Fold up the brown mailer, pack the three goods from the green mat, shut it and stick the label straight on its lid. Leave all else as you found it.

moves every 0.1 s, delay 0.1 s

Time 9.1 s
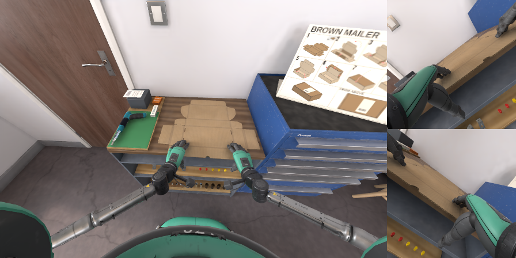C550 R546647326491587549495451587096t515488623i521608623m504611624r487609621l472604602e612581232 L487647331518587547481549415096t515512623i521392623m504389624r487391621l472396602e406595240 E503545

R497507475497501500500m500485503e504495493 L497507479i500507502m500514502
R499507482496501500500m501485502r500495501 L498507485m501515502r500505501
Ri500493502m501485502
Rm500485502 Lm501514502
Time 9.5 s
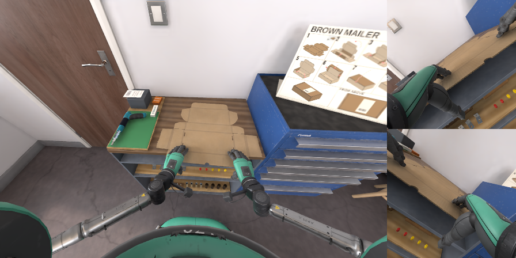C550 R545647319491586549497450587096t515488623i521606624m504609625r487606621l472604602e613580230 L487647325518586547480550416096t515512623i521395624m504392625r487394622l472396602e404594237 E503545

Rm500484502 Lm500514502
Rm500484502r500497501 Lm500514502
Lr500502501
Rm500483502r500498501 Li500503501m500515502
Lr500501501
Rm500482502 Lr500501500
Li500502501
Rm500481502r500498501 Lm501516502
hold
Rm500480502 Li499503501
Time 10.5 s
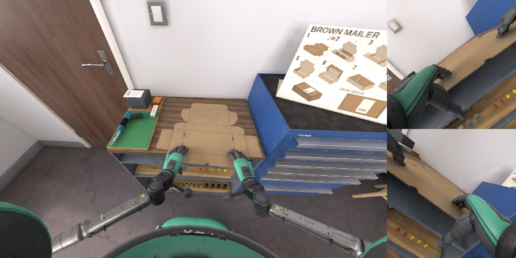C550 R545647319492586550496450587096t515488623i521605624m504608625r488606622l472604602e613580230 L487647324518586547479550416096t515512623i521394624m504392625r487394622l472396602e404594236 E503545

Ri499493502 Lm500517503r500501500
Rm500479502r500499500
Ri499492502 Lm500518503
Ri500491502m500479502 Lm501518502r501500500
Rm500478502 Lm501519502
Ri500490503 Li500503501
R500506496t500503501i499488503m500485501r500497500l500498501 L500506497
R500492496t500508502i500490502m500487501r500492500l500494503 L500495497m500520502r499499500
R500476497t500511501i500492501m500487500r500489500l500492504 L500482498495501501500
